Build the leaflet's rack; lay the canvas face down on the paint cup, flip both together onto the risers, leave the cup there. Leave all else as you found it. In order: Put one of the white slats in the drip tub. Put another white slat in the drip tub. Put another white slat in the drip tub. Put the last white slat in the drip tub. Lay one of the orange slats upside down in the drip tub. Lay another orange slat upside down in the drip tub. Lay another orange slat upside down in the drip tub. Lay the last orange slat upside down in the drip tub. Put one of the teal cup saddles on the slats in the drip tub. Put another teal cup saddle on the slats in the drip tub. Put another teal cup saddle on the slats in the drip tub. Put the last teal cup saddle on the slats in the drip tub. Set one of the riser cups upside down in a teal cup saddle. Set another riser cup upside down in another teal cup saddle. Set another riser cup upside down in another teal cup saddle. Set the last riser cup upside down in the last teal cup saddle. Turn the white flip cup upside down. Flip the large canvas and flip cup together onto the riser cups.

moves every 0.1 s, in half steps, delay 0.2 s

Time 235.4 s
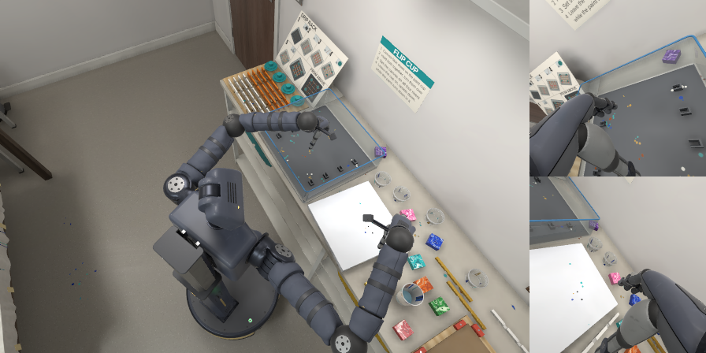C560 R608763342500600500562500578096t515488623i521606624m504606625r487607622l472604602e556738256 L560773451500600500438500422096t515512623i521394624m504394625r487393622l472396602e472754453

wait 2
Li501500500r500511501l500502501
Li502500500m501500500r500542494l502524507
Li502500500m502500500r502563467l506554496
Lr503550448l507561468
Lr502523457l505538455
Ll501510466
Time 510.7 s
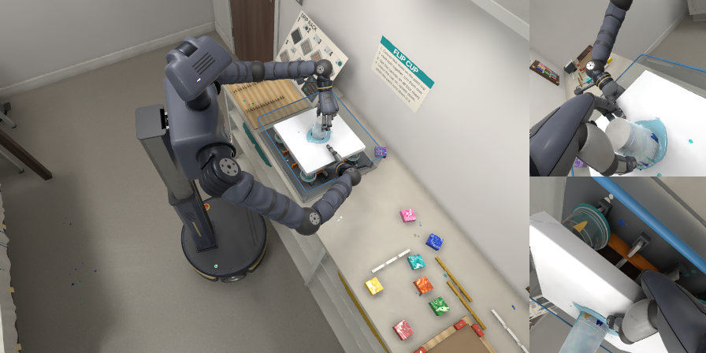C560 R574794451461493592505599510000t516532623i521545623m505544622r487547621l472548609e537751348 L565771471501600491478509597065t516494624i524414626m506414626r490460562l478460555e494751527

Rt500498500i501502500m501502500r500502500l499502500 Lr500500502l501500502
Rt500497500i501502500m500503500r500504500l500503500 Lr500500502
Rt500497500i501503500m500504500r500505500l500503500 Lr500500502
Rt500491500i501518501m500516501r500512500l500513500
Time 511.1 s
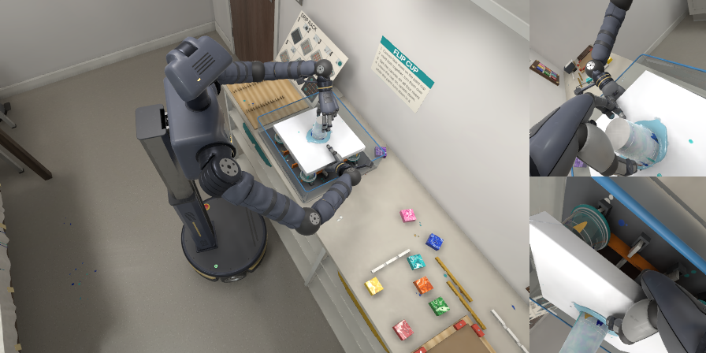C560 R574795451461493592505599510002t516530623i520548624m504546622r487547621l472549609e537751348 L565771471501600491478509597077t515499624i524407626m507407626r490460564l478461559e494751527

Rt500491501i500519501m500520502r500516501l499518501
Rt500495501i500519500m500517502r501513500
Rt500501501i500509500m500509502r500510500l500510500
Ri500503500r500506500l501506499
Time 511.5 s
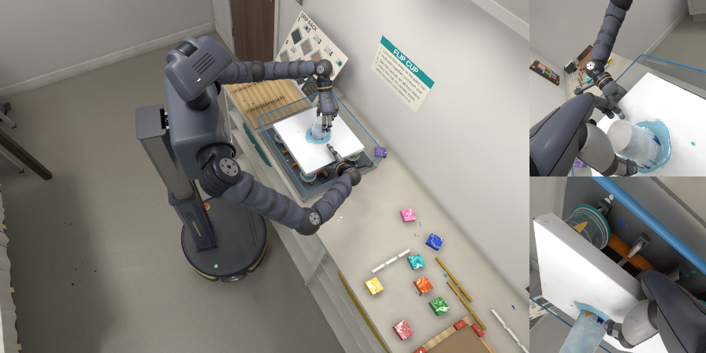C560 R574794451461493592505599510024t515522623i521563625m504561623r487560621l472562609e537751348 L565771471501600491478509597078t515500624i524407626m507407626r490460566l479461560e494751527

R500504496494500499500t500499500i500502501m500504501r500507500l501506499
R504508489484500495500t500499500i500500501m500502500r500503500l501503500
R509508485481502493500t500496500i500503500m500505500r500505500l500505500 L500490500
R509506485482502491500t500499500i500501500m500502500r500502500l500501500 L500476500
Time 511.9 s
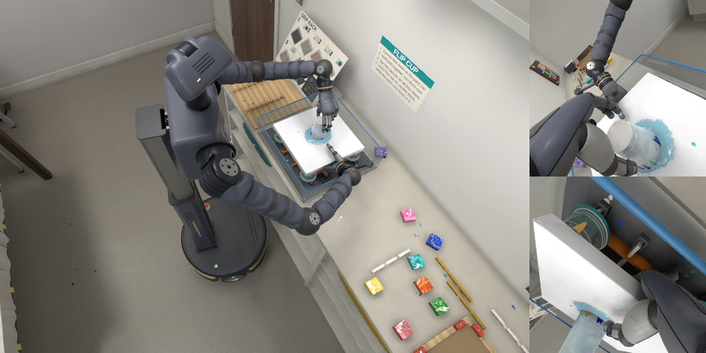C560 R574795451461495592506600508033t515523624i521572625m504570625r487571621l472573609e537750348 L565771471501600491478509597078t515500624i524407626m507407626r490460566l479461560e494751527

R508506486482502491500t500495500i500505500m500505500r500505500l500505500 L500462500
R507504485481502493500t500499500i500501500m500501500r500501500l500501500 L500456500
R508504486481502493500t500494500i500505500m500505500r500505500l500505500 L500448500
R507502488482502491500t500499500i500501500m500501500r500501500l500501500 L498444499
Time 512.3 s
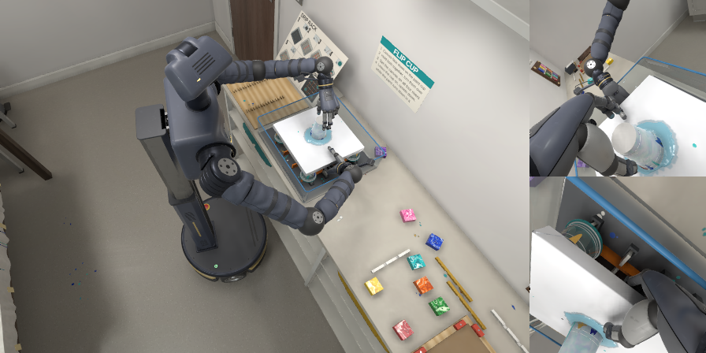C560 R576797447463510592512599494040t515520624i521574625m504574625r488575621l472577609e539745346 L565766471501600492478508597078t515500624i524407626m507407626r490460566l479461560e495749527

R506500490482500491500t500494500i500506500m500506500r500506500l500505500 L500438500
R503500490483500494500t500499500i500501500m500501500r500501500l500501500 L499436502
R502500492483502494500t500494500i500505500m500505500r500505500l501504500 L493440503
R504498493484502492500t500499500i500501500m500501500r500501500l500501500 L487446506
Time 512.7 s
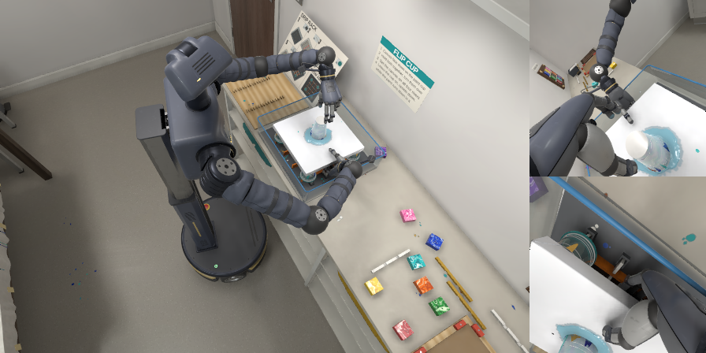C560 R578798445465525590518596480048t515516624i521578625m504578625r487579621l472581609e542740345 L565754471501600491478509597078t515500624i524407626m507407626r490460566l479461560e499743527

R504498493484502492500t500495500i500505500m500505500r500505500l501503500 L474454512
R502498497484502492500t500499500i500501500m500501500r500501500l500501500 L460462520
R501496498483500494500t500497500i500503500m500503500r500503500l500503500 L450470526
R501496498483500494500t500499500m500501500r500501500 L446474528
